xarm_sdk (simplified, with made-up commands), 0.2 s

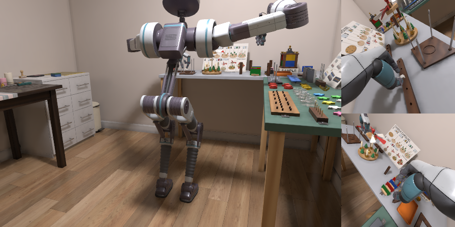R 552 -519 1058, 0 0 -100, 91 42 0, 24, tips 21 36 153, 34 80 154, 9 80 154. L 820 166 858, 0 -1 -100, -7 100 -1, 8, tips 22 -37 153, 23 -78 155, 8 -54 93. Base. Camera -1492 -495 1032, 91 32 -26, 33 -94 -2
right.set_servo_cartesian([552.4, -518.6, 1058.5, -180.0, -0.2, 115.1])
right.set_gripper_position(174)
right.move_thumb(20.9, 35.6, 153.4)
right.move_index(33.7, 80.4, 154.4)
right.move_middle(8.7, 80.5, 154.4)
left.set_servo_cartesian([819.6, 165.5, 858.0, -179.5, 0.0, -176.1])
left.set_gripper_position(59)
left.move_thumb(21.6, -37.4, 152.9)
left.move_index(23.4, -78.2, 155.2)
left.move_middle(8.3, -54.1, 92.5)
base.move(0.0, 0.0, 0.0)

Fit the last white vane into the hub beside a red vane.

right.set_servo_cartesian([552.6, -518.7, 1058.6, -179.9, -0.2, 115.1])
right.set_gripper_position(176)
right.move_thumb(20.9, 35.8, 153.4)
right.move_index(33.6, 81.2, 154.4)
right.move_middle(8.7, 81.2, 154.4)
left.set_servo_cartesian([818.9, 164.8, 845.0, -179.5, 0.0, -176.2])
left.set_gripper_position(21)
left.move_thumb(21.6, -41.4, 152.9)
left.move_index(24.4, -72.2, 155.2)
left.move_middle(8.1, -54.2, 92.3)
base.move(-0.2, 0.0, 0.0)
